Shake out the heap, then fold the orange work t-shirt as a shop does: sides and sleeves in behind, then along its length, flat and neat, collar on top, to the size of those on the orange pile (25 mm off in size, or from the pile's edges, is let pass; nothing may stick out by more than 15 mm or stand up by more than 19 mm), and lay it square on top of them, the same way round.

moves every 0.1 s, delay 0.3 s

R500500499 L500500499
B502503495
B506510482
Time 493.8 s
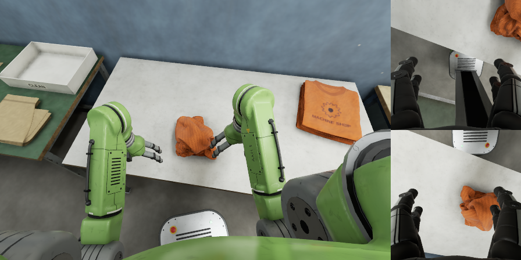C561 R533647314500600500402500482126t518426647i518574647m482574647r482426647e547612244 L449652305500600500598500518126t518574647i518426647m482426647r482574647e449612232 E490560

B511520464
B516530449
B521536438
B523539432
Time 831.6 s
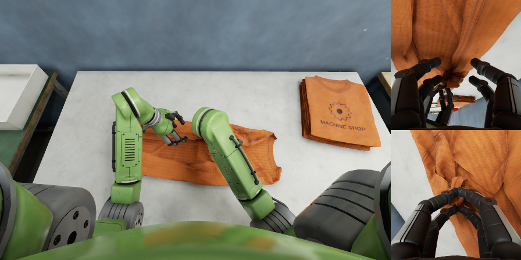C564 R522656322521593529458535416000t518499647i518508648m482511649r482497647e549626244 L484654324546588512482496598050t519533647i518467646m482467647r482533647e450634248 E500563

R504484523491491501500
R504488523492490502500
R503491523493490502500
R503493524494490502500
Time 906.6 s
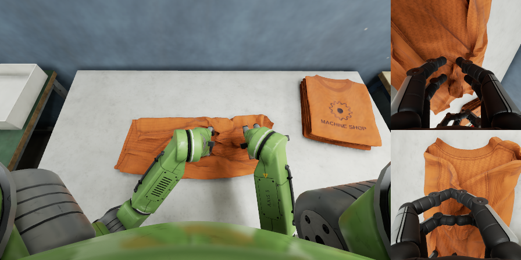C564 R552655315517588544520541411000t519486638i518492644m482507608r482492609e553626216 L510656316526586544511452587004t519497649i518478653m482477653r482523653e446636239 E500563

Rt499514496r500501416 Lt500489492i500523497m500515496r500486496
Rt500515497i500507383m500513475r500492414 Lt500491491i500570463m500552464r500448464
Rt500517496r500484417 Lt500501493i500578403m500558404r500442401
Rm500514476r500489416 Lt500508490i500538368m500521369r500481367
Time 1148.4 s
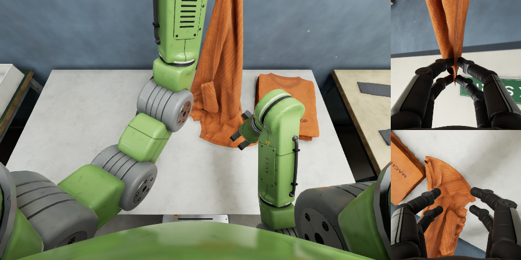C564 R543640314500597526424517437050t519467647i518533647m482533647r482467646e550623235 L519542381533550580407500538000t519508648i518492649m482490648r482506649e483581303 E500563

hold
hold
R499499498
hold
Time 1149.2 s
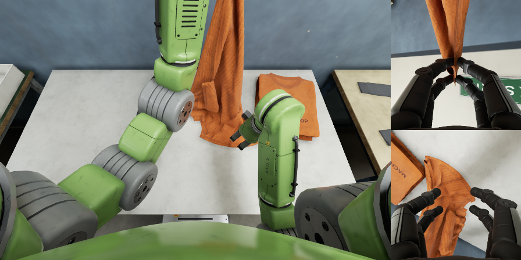C564 R543640314500597526424517437050t519467647i518533647m482533647r482467646e549623235 L519542381533550580407500538000t519508648i518492649m482490648r482506649e484581303 E500563

hold
hold
hold
hold
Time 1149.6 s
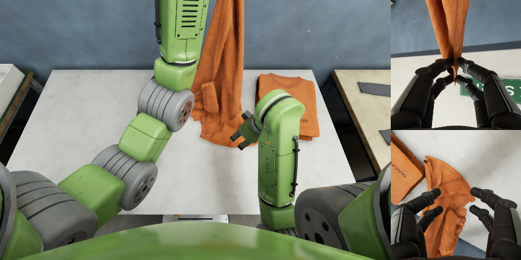C564 R543640314500597526424517437050t519467647i518533647m482533647r482467646e549623235 L519542381533550580407500538000t519508648i518492649m482490648r482506649e484581303 E500563

hold
hold
hold
hold
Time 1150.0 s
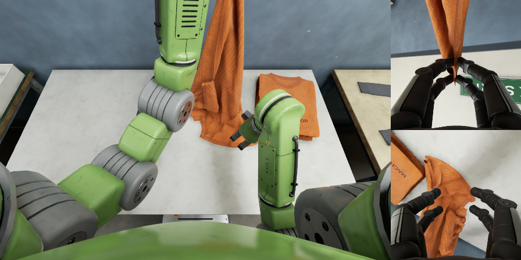C564 R543640314500597526424517437050t519467647i518533647m482533647r482467646e549623235 L519542381533550580407500538000t519508648i518492649m482490648r482506649e484581303 E500563

hold
hold
hold
hold
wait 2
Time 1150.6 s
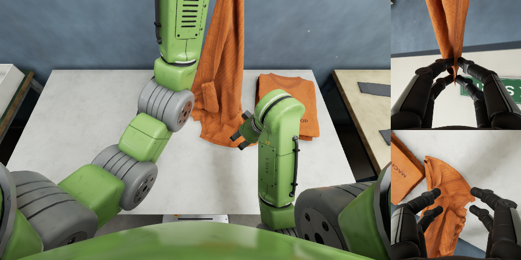C564 R543640314500597526424517437050t519467647i518533647m482533647r482467646e549623235 L519542381533550580407500538000t519508648i518492649m482490648r482506649e484581303 E500563

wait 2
L494508487498502501500
L489518475497503502500
L485523469496504502500
L485523469495504502500
L485523470495504502500
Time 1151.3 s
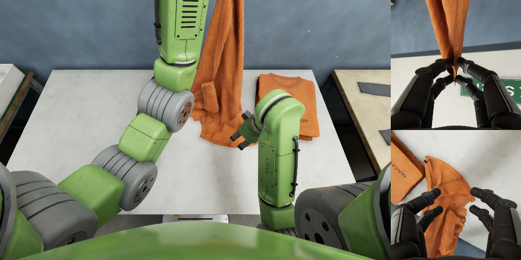C564 R543640314500597526424517437050t519467647i518533647m482533647r482467646e549623235 L518543379533551580408500539000t519508648i518492649m482490648r482506649e483582303 E500563

L487524471495504502500
L487524471495503502500
L487524471495503503500
L485524472495504503500e481512475
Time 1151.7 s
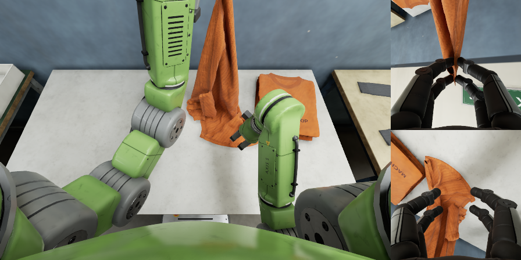C564 R543640314500597526424517437050t519467647i518533647m482533647r482467646e549623235 L513553367536556575410500544000t519508648i518492649m482490648r482506649e478590297 E500563

L483525475494504502500
L480525480494503501500
L477526485493502501500
L476526490492502501500
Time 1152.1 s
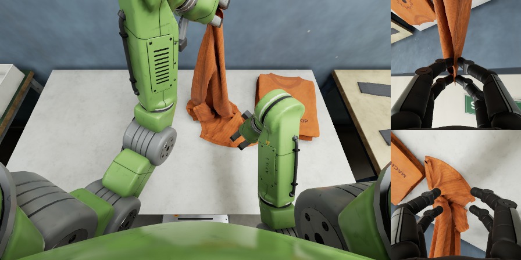C564 R543640314500597526424517437050t519467647i518533647m482533647r482467646e549623235 L508564356538561569412500548000t519508648i518492649m482490648r482506649e472597287 E500563

Re500501500 L475527492492502500500e478509485
L474527493493502500500e479511485
L474526492493502500500e481511487
L474526492493502500500e483510489
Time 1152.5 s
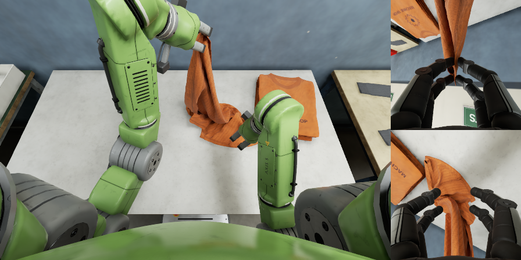C564 R543640315500597526424517437050t519467647i518533647m482533647r482467646e550623235 L499575349539568562414503551000t519508648i518492649m482490648r482506648e464603281 E500563

L474526493493502500500e484509488
L474527494493501500500e486508487
L474527493493501500500
L474527493493502500500
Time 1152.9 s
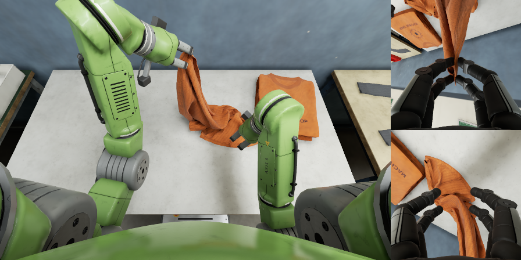C564 R543640314500597526424517437050t519467647i518533647m482533647r482467646e550623235 L488586346542573554416509553000t519508648i518492649m482490648r482506648e456607275 E500563

L475526493493502500500
L474526493492502500500
L473526493493501500500
L472526494494500501500
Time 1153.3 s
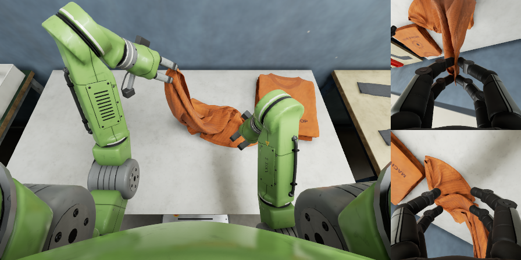C564 R543640314500597526424517437050t519467647i518533647m482533647r482467646e550623235 L478598343543578545417515554000t519508648i518492649m482490648r482506648e450611270 E500563

L471526494495499501500
L470525494496498501500
L469525494496497501500
L469525495496497502500
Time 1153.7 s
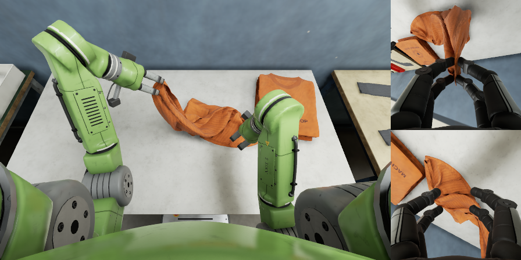C564 R543640314500597526424517437050t519467647i518533647m482533647r482467646e550623235 L466609341544582537418520553000t519508648i518492649m482490648r482506648e447613265 E500563

L469525495495498502500
L469525495495498501500
L469524495496498501500
L470524495496497501500
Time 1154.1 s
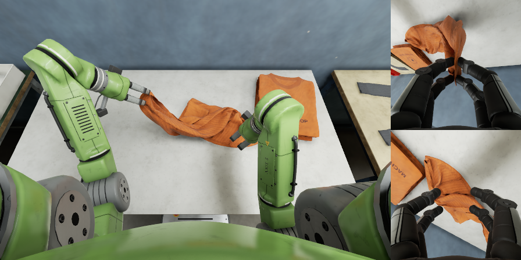C564 R543640315500597526424517437050t519467647i518533647m482533647r482467646e550623235 L453620339542584533416523549000t519508648i518492649m482490648r482506648e445615260 E500563

L469524495496497502500
L469525495496498502500
L469525495496498501500
L469525495496498501500
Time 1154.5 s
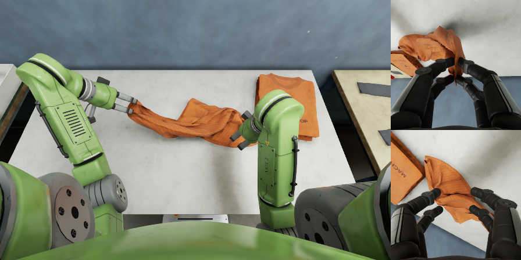C564 R543640314500597526424517437050t519467647i518533647m482533647r482467646e550623235 L440631337541587529414525545000t519508648i518492649m482490648r482506648e443616259 E500563

L469524495496497502500
L470524495496497502500
L471522495496498501500
L482514496
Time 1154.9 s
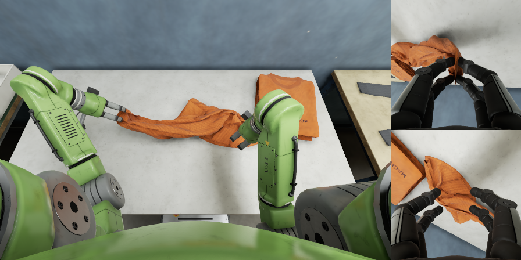C564 R543640314500597526424517437050t519467647i518533647m482533647r482467646e550623235 L427641335539589525413527541000t519508648i518492649m482490648r482506648e440617260 E500563

L493505498499499501500
hold
hold
hold
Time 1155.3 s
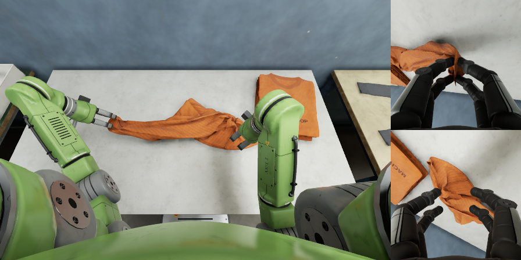C564 R543640314500597526424517437050t519467647i518533647m482533647r482467646e550623235 L416650333538590521412528538000t519508648i518492649m482490648r482506648e437618262 E500563

hold
hold
hold
hold
